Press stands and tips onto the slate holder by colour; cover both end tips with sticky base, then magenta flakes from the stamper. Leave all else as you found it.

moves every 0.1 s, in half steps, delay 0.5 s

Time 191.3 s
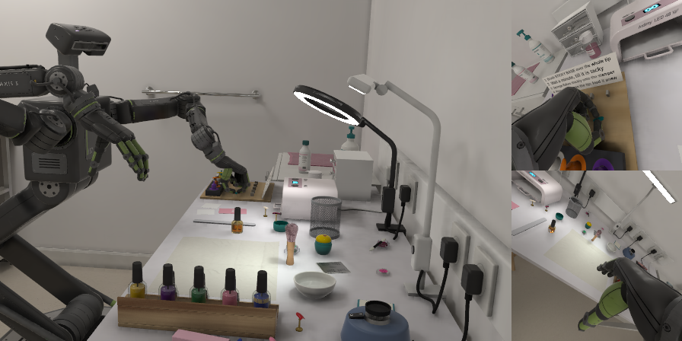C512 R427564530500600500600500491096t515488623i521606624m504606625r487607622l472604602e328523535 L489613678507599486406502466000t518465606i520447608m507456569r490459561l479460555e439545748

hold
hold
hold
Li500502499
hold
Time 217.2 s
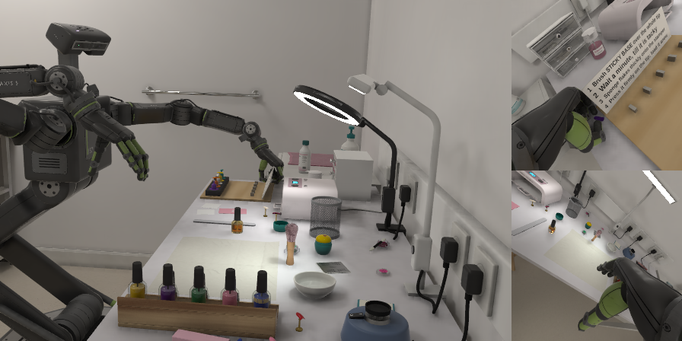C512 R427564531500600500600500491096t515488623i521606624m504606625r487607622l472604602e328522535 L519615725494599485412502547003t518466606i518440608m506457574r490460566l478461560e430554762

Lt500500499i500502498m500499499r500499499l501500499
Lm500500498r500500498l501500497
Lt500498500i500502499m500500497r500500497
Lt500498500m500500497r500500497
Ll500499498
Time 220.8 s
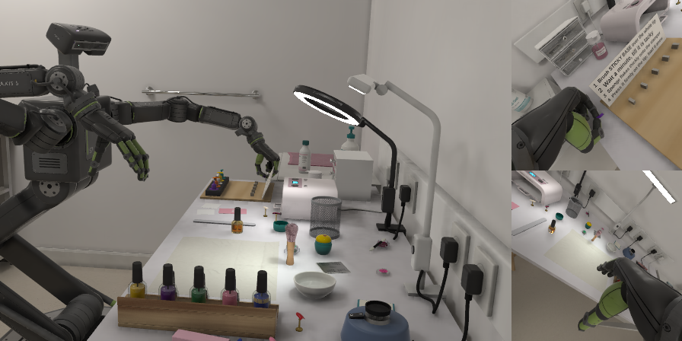C512 R427564531500600500600500491096t515488623i521606624m504606625r487607622l472604602e328522535 L515610730495599487412502548000t518462606i519448608m506456569r490459561l479460556e425551768

L483488452523520485500
L488488447524522483500
L488490447524522483500
L488490447524520483500
L490490448522520482500
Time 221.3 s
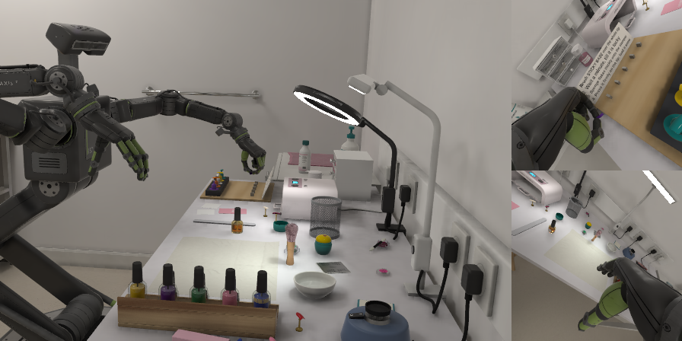C512 R427564531500600500600500491096t515488623i521606624m504606625r487607622l472604602e328522535 L502606726506600501420504559000t518462606i519448608m506456569r490459561l479460556e415546775

L489490450522520482500e521484479
L487492449522520482500
L490492448524520483500
L491494449524520483500
L493494450522522482500
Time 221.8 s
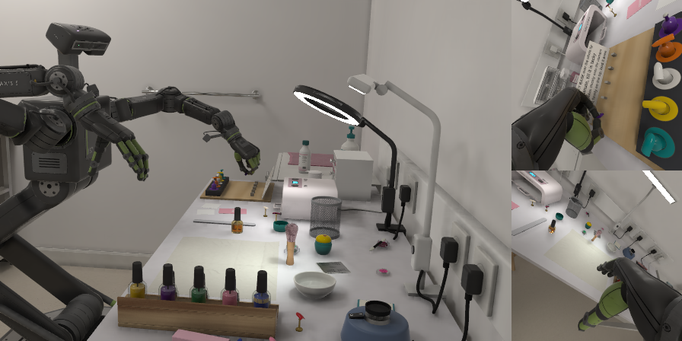C512 R427564531500600500600500491096t515488623i521606624m504606625r487607622l472604602e328522535 L499603713524595520433501574000t518462606i519448608m506456569r490459561l479460556e418543773

L494496453522522482500
L496498454524520483500
L498500454524520483500e529488463
L499502457522520482500
L499500457522520482500
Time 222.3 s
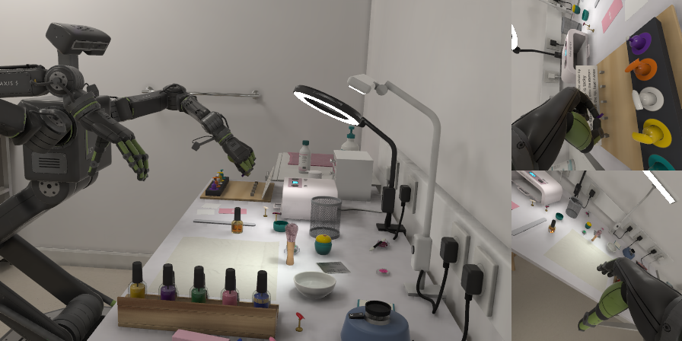C512 R427564530500600500600500491096t515488623i521606624m504606625r487607622l472604602e328522535 L497601700544583533447494585000t518462606i519448608m506456569r490459561l479460556e424539767

L500502455524522483500
L501502456524522483500
L500502458524520483500
L500502458522520482500
L502502459522520482500
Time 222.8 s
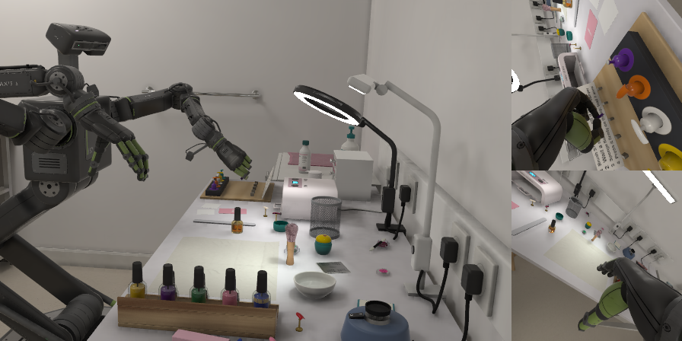C512 R427564530500600500600500491096t515488623i521606624m504606625r487607622l472604602e328523535 L497600687564566539463482591000t518462606i519448608m506456569r490459561l479460556e431538758

L502504459522520482500e521494452
L500510464519516485500e519500456
L500516469513512491500
L498522477506506496500
L499522484
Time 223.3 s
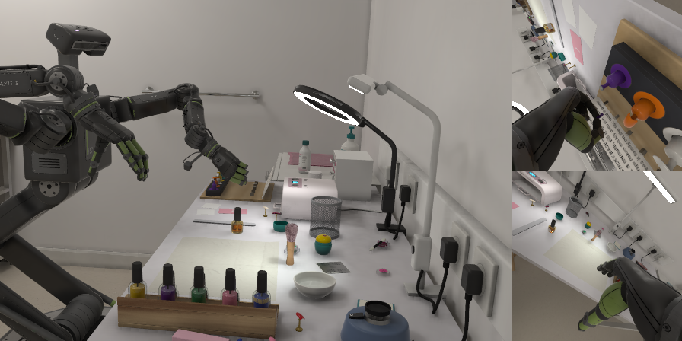C512 R427564530500600500600500491096t515488623i521606624m504606625r487607622l472604602e328523535 L497600676579548538475468591000t518462606i519448608m506456569r490459561l479460556e438538747

L499516493
hold
hold
hold
hold
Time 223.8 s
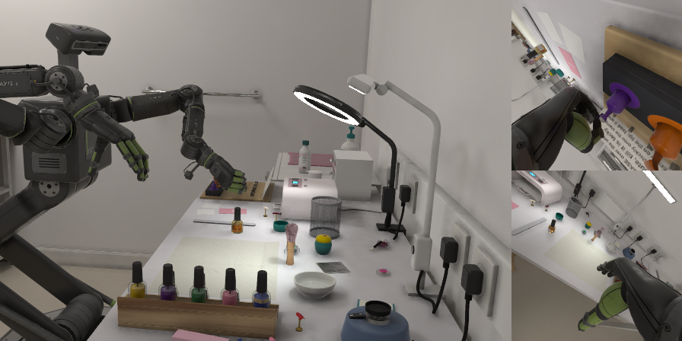C512 R427564530500600500600500491096t515488623i521606624m504606625r487607622l472604602e328522535 L498603666590531532483456588000t518462606i519448608m506456569r490459561l479460556e443539737

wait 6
L498508504
L499518506
L499518506
L501510503
L499504502
hold
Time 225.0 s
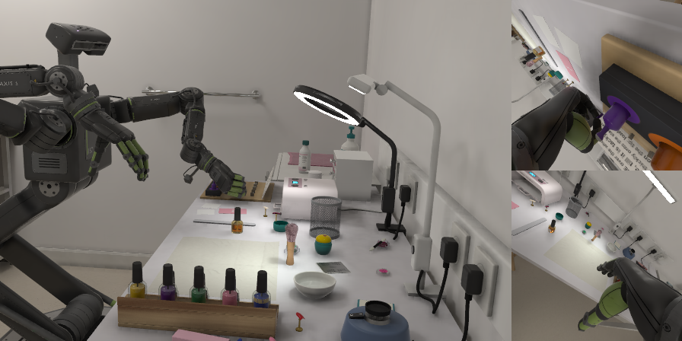C512 R427564530500600500600500491096t515488623i521606624m504606625r487607622l472604602e328522535 L498605665590531532483456588000t518462606i519448608m506456569r490459561l479460556e444541735

L499498497t500499500i500501500
L501496494t500501500i500499500
L502496492t500504500i500497500
L502496492t500506500i499495499
L502496492t500509500i499489499m500500502r500500502l500500502
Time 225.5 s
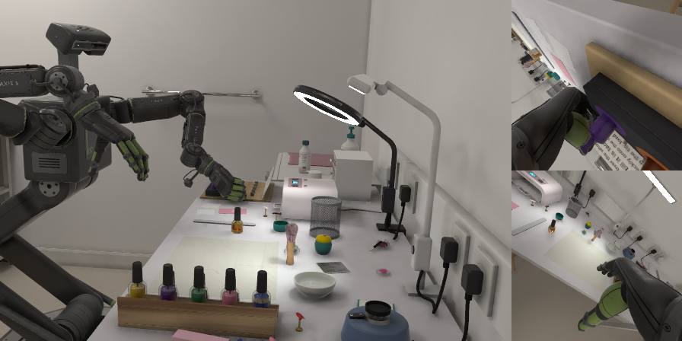C512 R427564530500600500600500491096t515488623i521606624m504606625r487607622l472604602e328522535 L498609665590531532483456588000t518462606i519448608m506456569r490459561l479460556e444543736

L502496492t500505500i499491500l500501502
L502496492m500500502l500501503
L502496492m500500502r500500502l500500502
Lm500500502r500500502
L500498500m500500502r500500502l501500501
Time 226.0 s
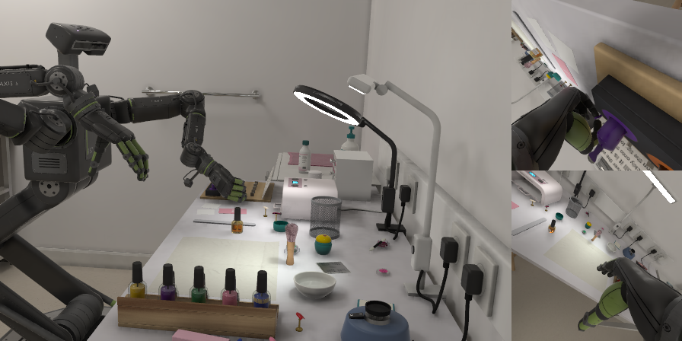C512 R427564530500600500600500491096t515488623i521606624m504606625r487607622l472604602e328522535 L498608663589531532483456588000t517465606i519445608m506456569r490459561l479460556e445543734

Lm500500502
hold
hold
Lm500500501
hold
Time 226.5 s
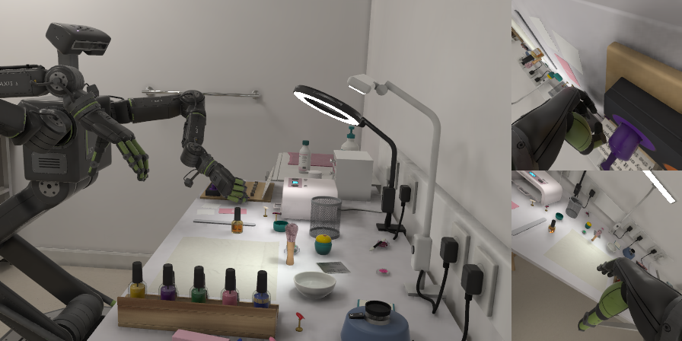C512 R427564530500600500600500491096t515488623i521606624m504606625r487607622l472604602e328522535 L499608661589531532483456588009t517470606i518436608m506456572r490459565l478461559e445543732

hold
L502484501489490504500
L502470501480480510500t499505501i499495500
L501472503474474512500e498490504
L499482502474474512500e500498500
L499490502475476510500t500501500i500499500e501506498
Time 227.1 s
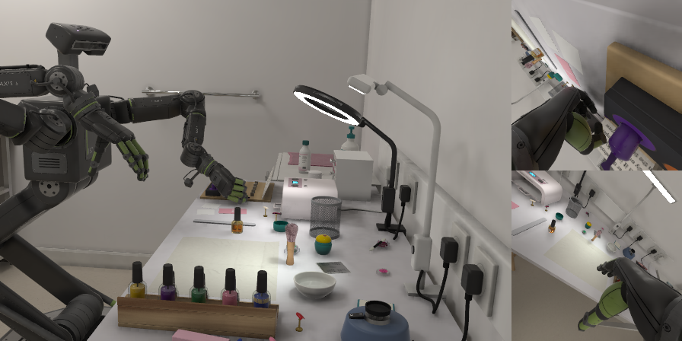C512 R427564530500600500600500491096t515488623i521606624m504606625r487607622l472604602e328522535 L499608661589531532483456588009t518470606i518436608m506456574r490459565l479461560e445543732

L501494503475476510500
L503496504474474512500
L503496504474474512500
L501498503475476510500
L501498503475476510500
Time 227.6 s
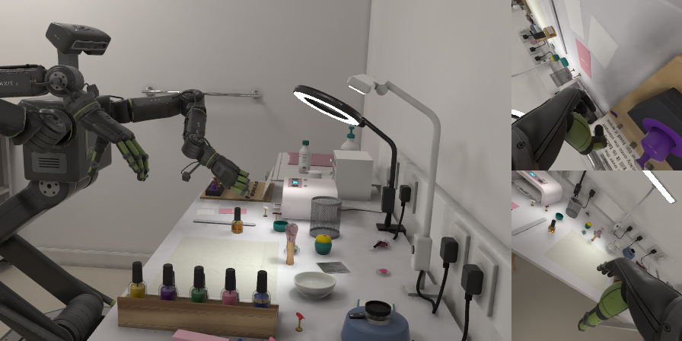C512 R427564530500600500600500491096t515488623i521606624m504606625r487607622l472604602e328522535 L498603661579546541469471591016t517475607i517431608m506456574r490459565l479461560e445542733

L501498503472476511500
L502498505472474511500
L501498507474474512500
L502498505475476510500e500504500
L500500504475476510500
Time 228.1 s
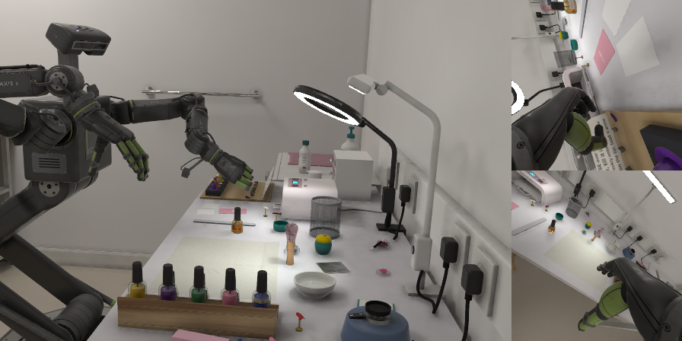C512 R427564530500600500600500491096t515488623i521606624m504606625r487607622l472604602e328522535 L498603662565561545453486587016t517474607i517431608m506456574r490459565l479461560e445545733

L500500504475476510500
L499500506474476512500
L501498507474476512500
L501500507474474512500
L502500505475474510500
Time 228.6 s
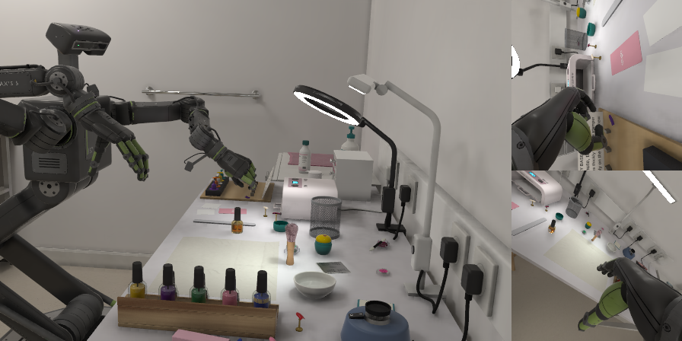C512 R427564530500600500600500491096t515488623i521606624m504606625r487607622l472604602e328522535 L498604662546579540433501574016t517474607i517431608m506456574r490459565l479461560e445549735

L502500505475476510500
L501502507474476512500
L501502507474476512500
L501502507474476512500
L499504506475476510500
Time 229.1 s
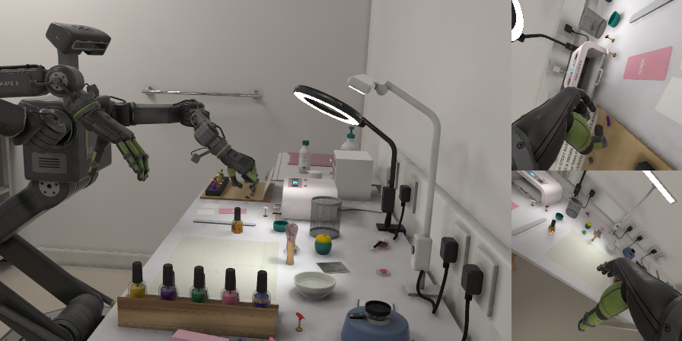C512 R427564530500600500600500491096t515488623i521606624m504606625r487607622l472604602e327522535 L497604663528592528417508555016t517474607i517431608m506456574r490459565l479461560e444552737

L499506506475474510500e496512509
L499508506474474512500
L501510507474476512500
L501510507475476510500
L502510505477478511500
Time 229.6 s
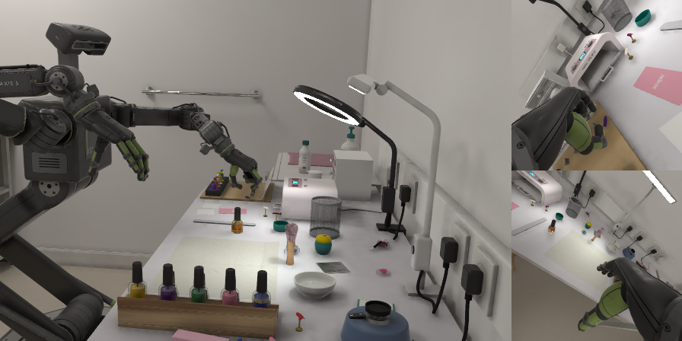C512 R427564530500600500600500491096t515488623i521606624m504606625r487607622l472604602e327522535 L497605663513599510406509532016t517474607i517431608m506456574r490459565l479461560e443556740

L501506503486486506500
L499500502495494502500
hold
L499498502
hold
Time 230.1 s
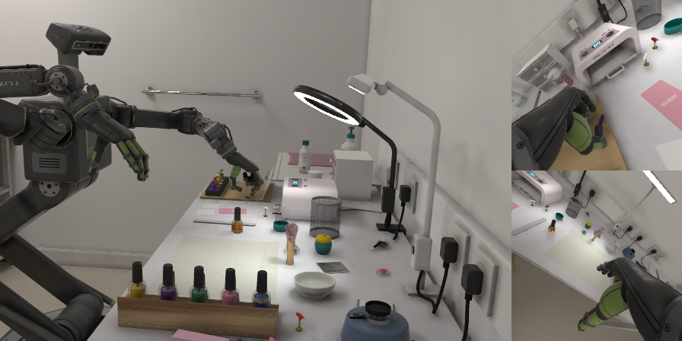C512 R427564530500600500600500491096t515488623i521606624m504606625r487607622l472604602e327522535 L497608664503599489400504508016t517474607i517431608m506456574r490459565l479461560e441561743

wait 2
L501502503500484500500t500497499i500503499
L502504501500470500500t501490496i501509496m500500498r500500499l500500498e510496480
L502504501498462499500t500496499i500503499m500501500r500501500l500500499
L502504501500462500500t501490496i501509496m500500498r500500498l500500498
L502508501500466500500t500502501i500501501m500500501r500500501l500500501
L502512501500472500500t501495498i501508497m500500498r500500499l500500499
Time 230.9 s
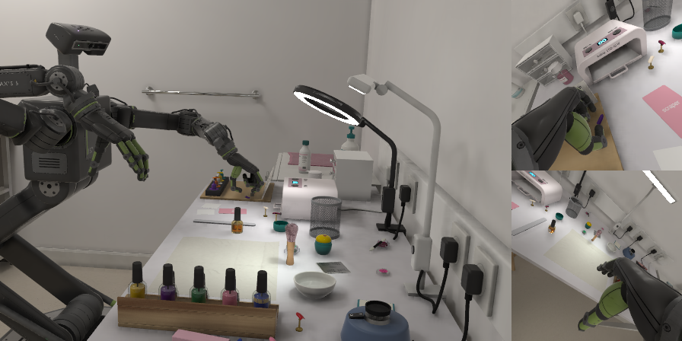C512 R427564530500600500600500491096t515488623i521606624m504606625r487607622l472604602e328522535 L497609664501599485400502504016t517474607i517431608m506456574r490459565l479461560e441562744

L501516503501484498500t500506503i499496503m500500502r500500502l500500502
L499516502t500504502
L500510500500500500500i499494503
L500502500
Lt500502501
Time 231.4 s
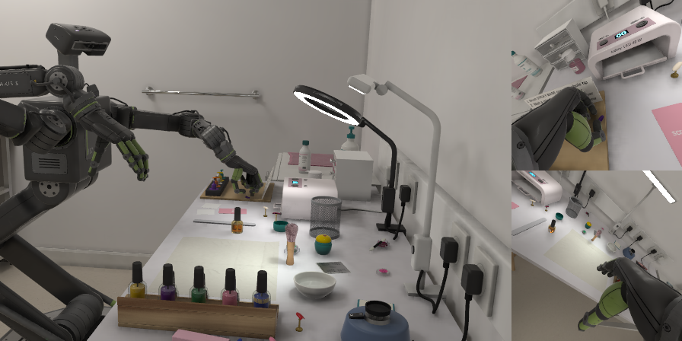C512 R427564530500600500600500491096t515488623i521606624m504606625r487607622l472604602e328523535 L498611664506599485404501473002t518465604i519440605m506457573r490460564l479461558e443563737

hold
L499500502500502500500
L497498501500508500500
L495496502500514500500t500503502
L494496504500524500500
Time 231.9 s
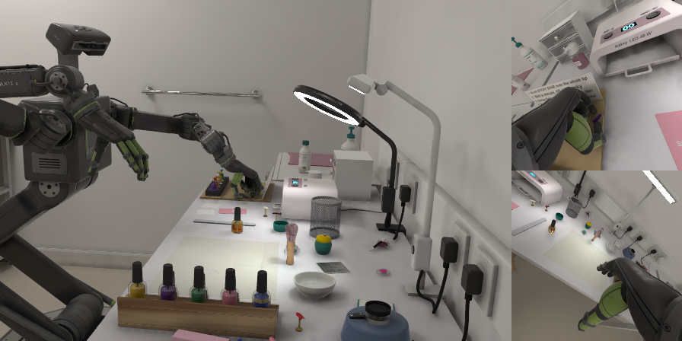C512 R427564530500600500600500491096t515488623i521606624m504606625r487607622l472604602e328523535 L498613664507599486406502466008t517469605i518436608m506457574r490460566l479461560e444565735

L494496504500530500500
L492498503500534500500
L492498503500534500500e489494528
L492498503500532500500t500499500
L494498504498530499500t500499499
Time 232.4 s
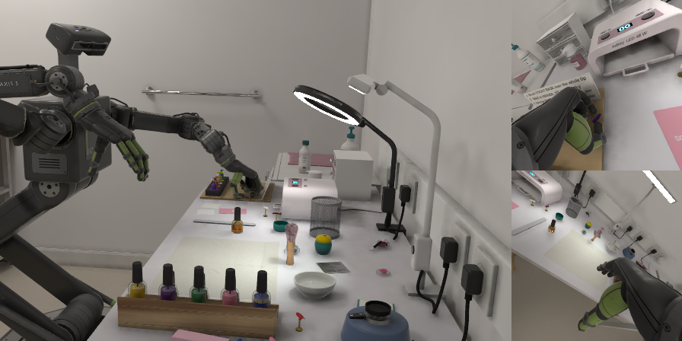C512 R427564530500600500600500491096t515488623i521606624m504606625r487607622l472604602e328523535 L498613664506599486404502471009t518470606i518436608m506457574r490460566l479461560e443565736

L496500505498520499500
hold
hold
hold
hold
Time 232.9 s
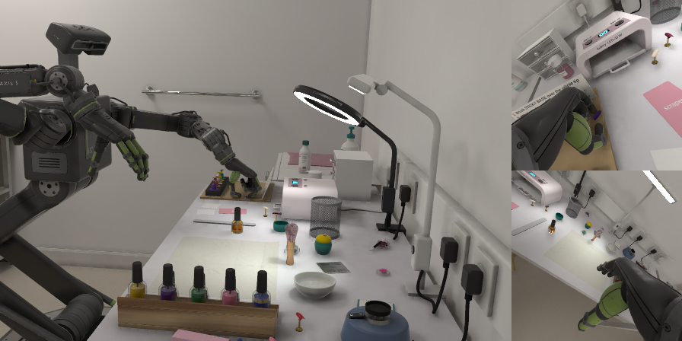C512 R427564530500600500600500491096t515488623i521606624m504606625r487607622l472604602e327522535 L496613664502599485400502500011t518472607i518436608m506457574r490460566l479461560e441564744

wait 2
L500498500500486500500
L503498499500474500500
L504500497500470500500e513496473
L503500499500468500500
L504498500500468500500
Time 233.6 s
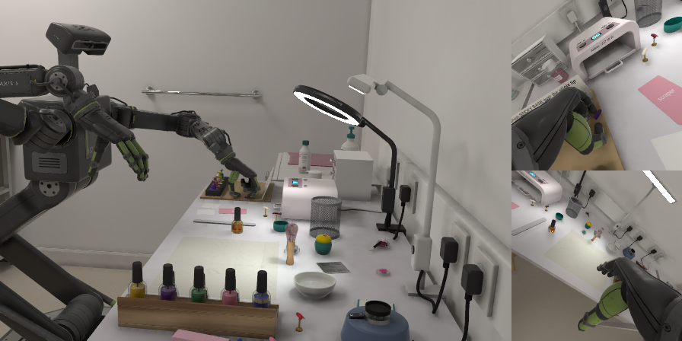C512 R427564530500600500600500491096t515488623i521606624m504606625r487607622l472604602e327522535 L495613664501599484400502509010t518471606i518436608m506457574r490460566l479461560e439564746

L504498500500468500500
L503498499500468500500
L503498499500470500500
L503502499500478500500
L502504501500486500500
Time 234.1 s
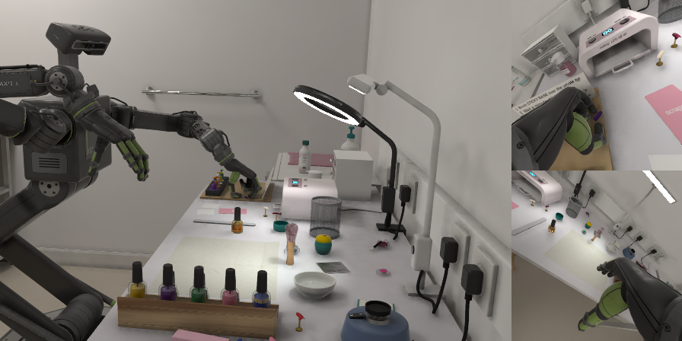C512 R427564530500600500600500491096t515488623i521606624m504606625r487607622l472604602e327522535 L496613664504599485401502488010t518471606i518436608m506457574r490460566l479461560e442564741

hold
hold
hold
Lt500495500i500505500
hold
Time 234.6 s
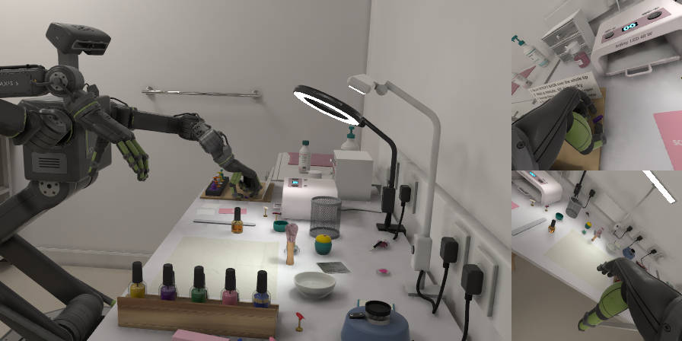C512 R427564530500600500600500491096t515488623i521606624m504606625r487607622l472604602e328522535 L497613663508599486407502462010t518471606i518436608m506457574r490460566l479461560e444565734

Li500505500
Li501505500
Li501505500
Lt500502501i501505500
Li500505500
Lt500501500i500501499
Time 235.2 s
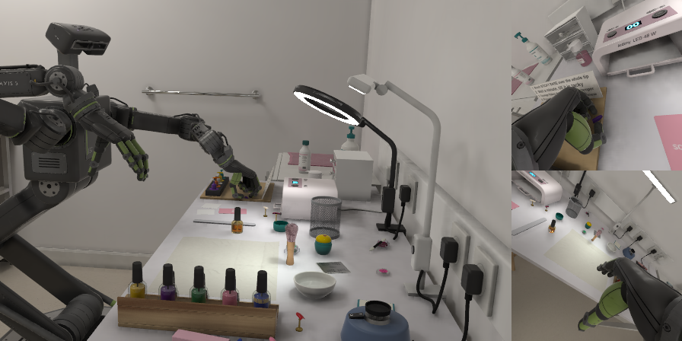C512 R427564530500600500600500491096t515488623i521606624m504606625r487607622l472604602e327522535 L497613663508599486409502460006t517468606i518439608m506457574r490460566l479461560e444565733

Lt500498500i500502499m500500498r500500498l500500498
Lm500500497r500500497
Lt500498500m500500497l501500497
Lt500498500m500500497r500500497
Lt500498499i500502499r500499498l500499498
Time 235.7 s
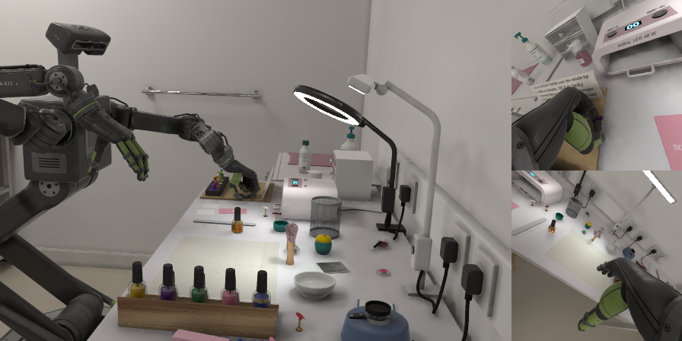C512 R427564530500600500600500491096t515488623i521606624m504606625r487607622l472604602e327522535 L497613663508599486409502460001t517467606i519445608m506457574r490460566l479461560e444565733

Lm500500498
hold
hold
L495502506500512500500
L488502510500526500500
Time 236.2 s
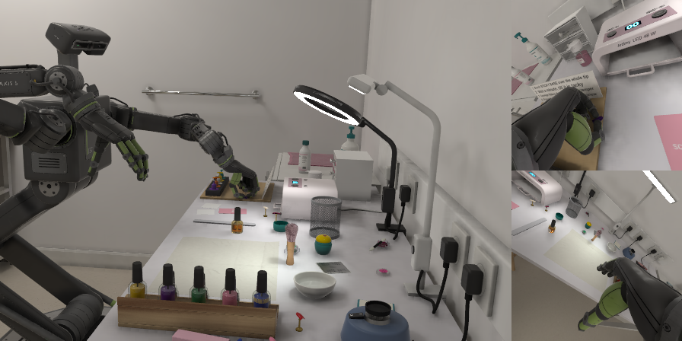C512 R427564530500600500600500491096t515488623i521606624m504606625r487607622l472604602e327522535 L497613663508599486408502460000t518466606i519447607m506457571r490460563l479461557e444565733

L483502512500532500500
L480500513500532500500i500501500e486494538
L481500511500530500500e486490538
L483500512500530500500
L483502512499532502500t499499500
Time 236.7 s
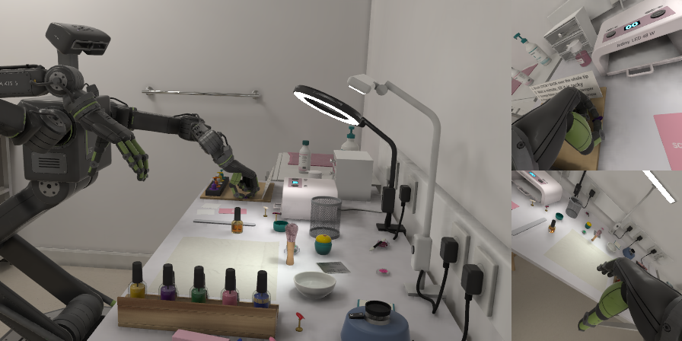C512 R427564530500600500600500491096t515488623i521606624m504606625r487607622l472604602e327522535 L497613663508599486408502461000t518465606i519447607m506457569r490459562l478460556e444565734

L484500510499530502500
L490500506500518500500
hold
L499502502
hold
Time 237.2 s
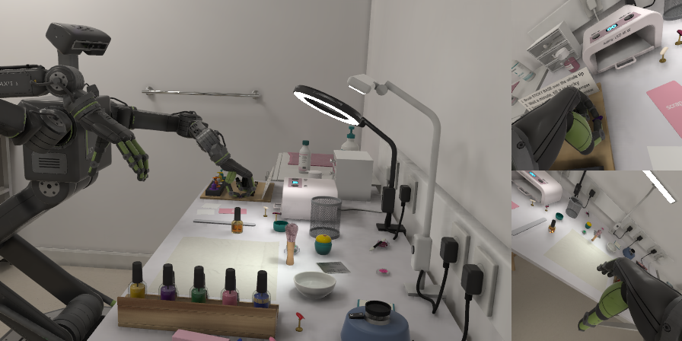C512 R427564530500600500600500491096t515488623i521606624m504606625r487607622l472604602e328522535 L492613666504599485401502490000t518465606i519447607m506457569r490459562l478460556e440564744

hold
hold
hold
L501500503i500501500
L504500502t499500500i500501500
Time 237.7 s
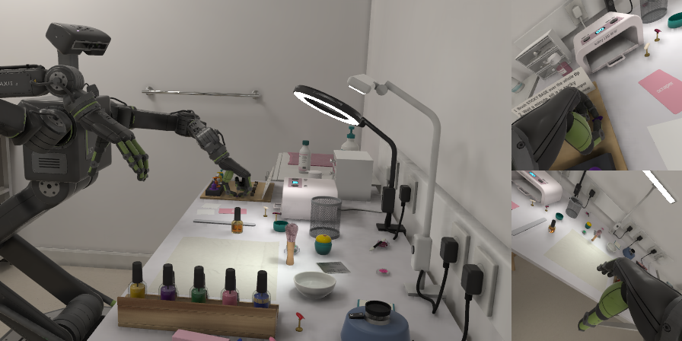C512 R427564530500600500600500491096t515488623i521606624m504606625r487607622l472604602e328522535 L490613667501599484400502504000t518465606i519447608m506457569r490459562l478460556e438564749

Lt500502500i500498500
Lt500504501i499495500
Lt500505501
Lt500504501
Lt500504500i500499500
hold
L499500502
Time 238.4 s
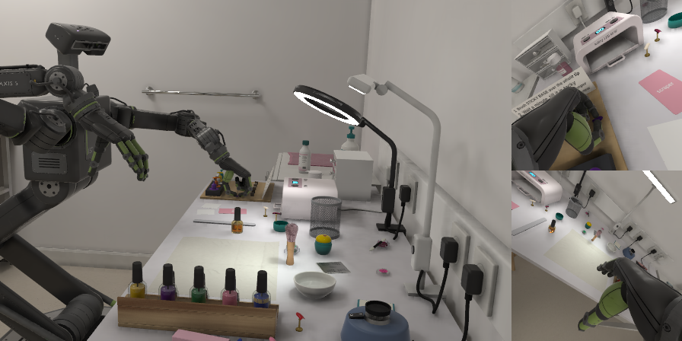C512 R427564530500600500600500491096t515488623i521606624m504606625r487607622l472604602e328522535 L490613667501599484400502504000t517466606i519446608m506457569r490459562l478460556e438564749

Lt500502501
hold
hold
L504500502
L508498502t499502501
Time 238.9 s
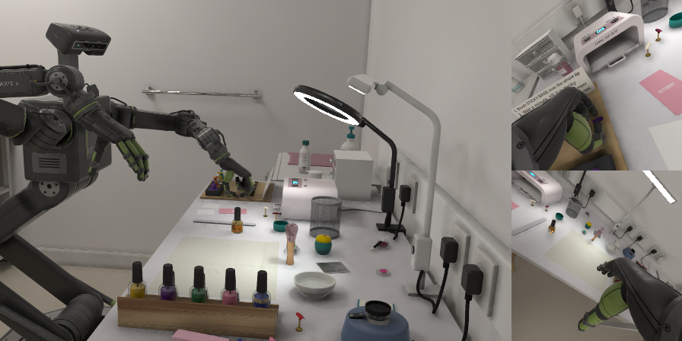C512 R427564530500600500600500491096t515488623i521606624m504606625r487607622l472604602e328522535 L491613667501599484400502504005t518470605i518442608m506457569r490459562l478460556e438564749

L509496500
L511496501t499500501
L511494501
L509492500t500497500i499497500m500500501r500500501l500500501
L506494501t501496499m500500502r500500502
Ll500501502
Li500499500m500500502r500500502l501501502
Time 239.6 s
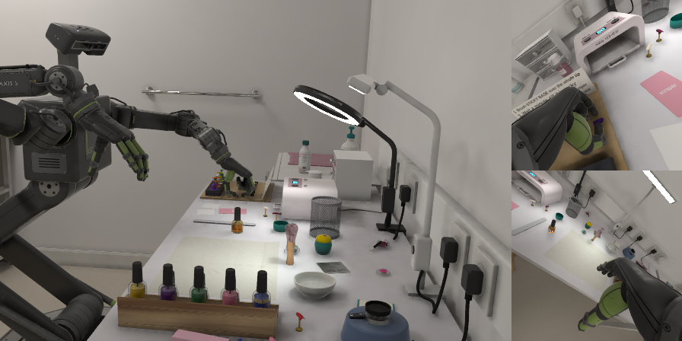C512 R427564530500600500600500491096t515488623i521606624m504606625r487607622l472604602e328522535 L492613667501599484400502504008t517472606i518442608m506457569r490459562l478460556e438563748

Lt500499500m500500502l501501502
Lm500500502r500500502
Lm500500502r500501501l500500501
Lr500501501
hold
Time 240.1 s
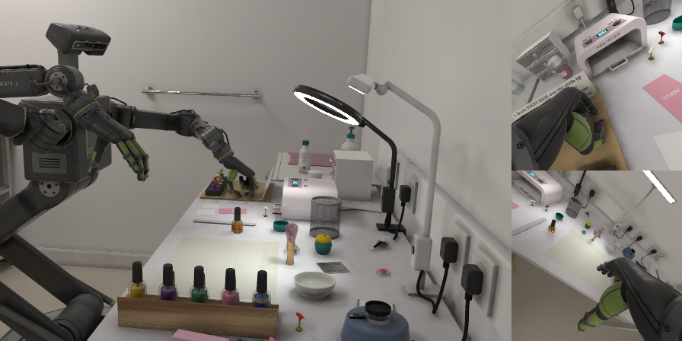C512 R427564530500600500600500491096t515488623i521606624m504606625r487607622l472604602e328522535 L494612667501599484400502504006t518468606i518439608m506457571r490459563l478460557e439563747

hold
L504496502
L511494501
L516494499
L516496499
L511498501
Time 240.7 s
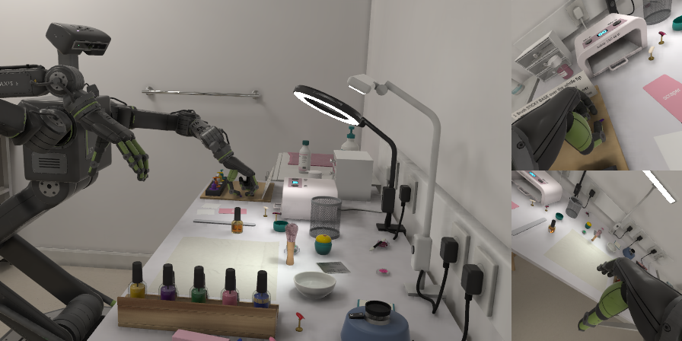C512 R427564530500600500600500491096t515488623i521606624m504606625r487607622l472604602e328522535 L494612667501599484400502504005t518468606i518438608m507457574r490460566l479461559e439563747

hold
hold
hold
hold
hold
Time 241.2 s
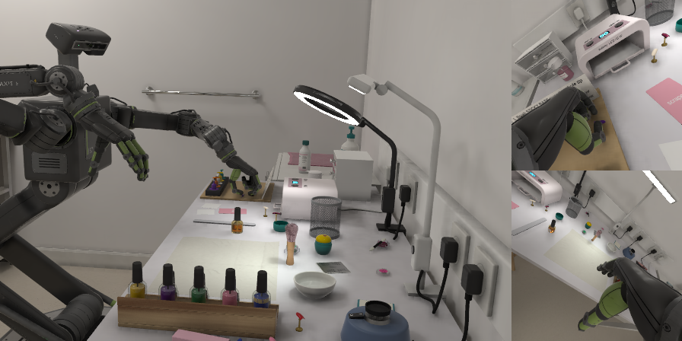C512 R427564530500600500600500491096t515488623i521606624m504606625r487607622l472604602e328522535 L497612667501599484400502504005t518468606i518438608m507457574r490460566l479461559e439563746

hold
L497498501500514500500
L497498501500526500500
L496496503500532500500
L495496502500532500500e492492516
L496496500500532500500
L496498500499530502500
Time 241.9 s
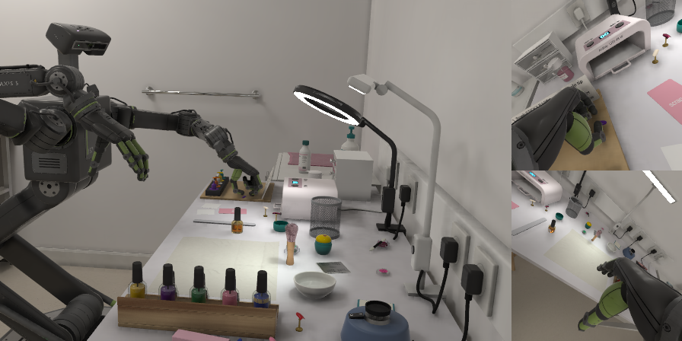C512 R427564530500600500600500491096t515488623i521606624m504606625r487607622l472604602e328522535 L497612666501599484400502505005t518468606i518438608m507457574r490460566l479461559e440563746

L499498502500518500500
hold
hold
hold
hold
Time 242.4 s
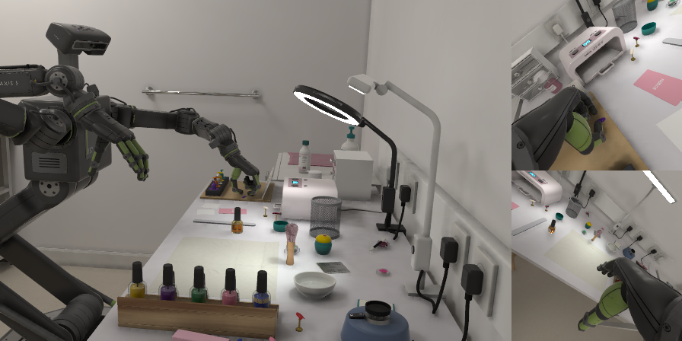C512 R427564530500600500600500491096t515488623i521606624m504606625r487607622l472604602e328522535 L496611666497599485406502533005t518468606i518438608m507457574r490460566l479461559e438562750

hold
hold
L497506501499498502500
L497512501499496502500
L497512501
L499508502
L499504502
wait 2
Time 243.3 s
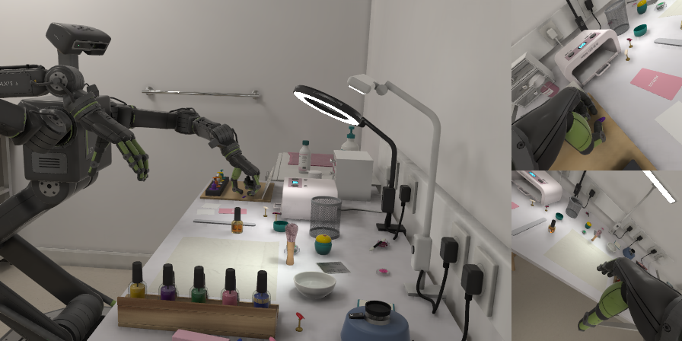C512 R427564530500600500600500491096t515488623i521606624m504606625r487607622l472604602e328522535 L496611666496599485407502538005t518468606i518438608m507457574r490460566l479461559e437562750

Lt500500501
Lt500496501i500505500
hold
Lt500496500
Lt500497500i501505500
Li501505500
Lt500498500i501505500
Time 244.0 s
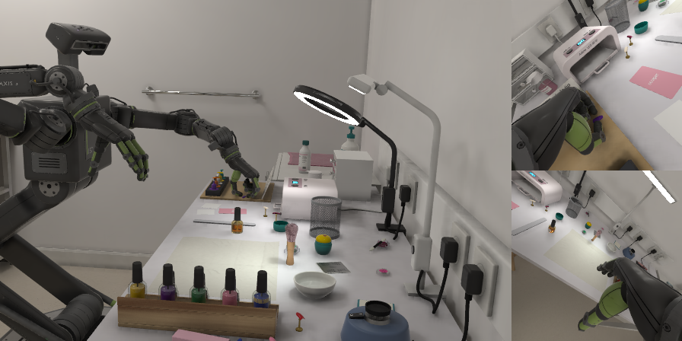C512 R427564530500600500600500491096t515488623i521606624m504606625r487607622l472604602e328522535 L496613666496599485407501537005t518467606i518438608m507457574r490460566l479461559e437563750

Lt500501499i500501499
Lt500500499i500501498m500500498r500500498l500500498
Lt500498499i500503498m500500497r500500497
Lm500500497l501500497
L501500503m500500497r500500497l501499498
